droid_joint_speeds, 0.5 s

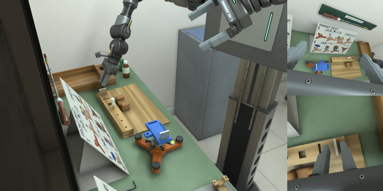R joints 76 91 -125 108 -13 -26 -71, 366 -613 112, 48 -16 -86, -32 -95 0, 22. L joints 113 32 -70 129 -67 -8 -12, 483 26 590, 51 -65 -56, -57 -75 34, 110. Torso joints 919. Base. Camera 1062 406 843, -58 -59 -56, -71 71 -2

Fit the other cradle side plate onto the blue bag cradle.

[-0.06, -0.10, -0.04, -0.10, 0.11, 0.03, 0.01, 0.80, 0.00, 0.00, 0.00, -0.01, 0.00, 0.00, -0.01, 0.00, 0.000, 0.000, 0.000, 0.000]
